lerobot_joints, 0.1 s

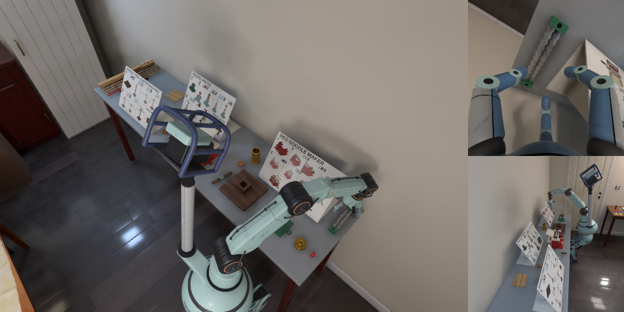R joints 25 34 65 12 73 -118, 547 -214 114, 3 12 -99, -1 99 12, 68, tips 0 -42 147, 36 21 146, -36 21 146. Torso joints 196. Base. Camera -352 -384 1396, 45 47 -76, 71 -70 -2
{"j1.pos": 24.6, "j2.pos": 34.0, "j3.pos": 64.6, "j4.pos": 12.2, "j5.pos": 73.4, "j6.pos": -118.4, "grip.pos": 48, "thumb_x.pos": 0.0, "thumb_y.pos": -42.1, "thumb_z.pos": 146.8, "index_x.pos": 36.1, "index_y.pos": 20.8, "index_z.pos": 146.3, "middle_x.pos": -36.0, "middle_y.pos": 20.8, "middle_z.pos": 146.3, "t1.pos": 195.7, "forward.pos": 0.0, "left.pos": 0.0, "turn_left.pos": 0.0}

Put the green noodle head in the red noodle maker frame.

{"j1.pos": 24.4, "j2.pos": 37.0, "j3.pos": 63.2, "j4.pos": 12.3, "j5.pos": 73.9, "j6.pos": -118.3, "grip.pos": 48, "thumb_x.pos": 0.0, "thumb_y.pos": -42.1, "thumb_z.pos": 146.9, "index_x.pos": 36.4, "index_y.pos": 20.9, "index_z.pos": 146.4, "middle_x.pos": -36.3, "middle_y.pos": 20.9, "middle_z.pos": 146.3, "t1.pos": 195.7, "forward.pos": 0.0, "left.pos": 0.2, "turn_left.pos": 0.0}
